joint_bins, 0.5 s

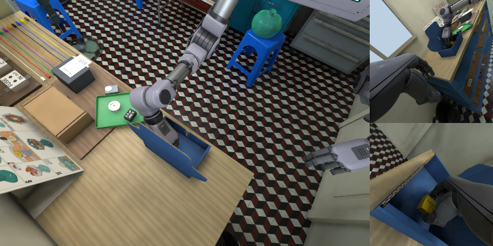R joints 22 12 77 47 -82 -89, 554 -267 832, 25 -3 -97, 14 99 0, 35, tips 15 20 124, 23 70 125, 5 70 125, -12 43 56, -28 40 51. L joints -6 19 131 50 -78 -30, 419 201 973, 16 -19 -97, -62 74 -25, 45, tips 15 -17 124, 23 -77 125, 5 -77 125, -11 -40 66, -27 -38 59. Torso joints 520. Base. Camera 750 -130 1506, -42 -15 -89, -45 89 6

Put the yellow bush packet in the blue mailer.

129 127 122 128 132 124 54 128 128 128 128 128 128 128 128 128 128 128 128 128 128 128 128 128 128 128 128 128 120 128 128 128 128 128 128 128 128 128 128 128 128 128 128 128 128 128 128 128
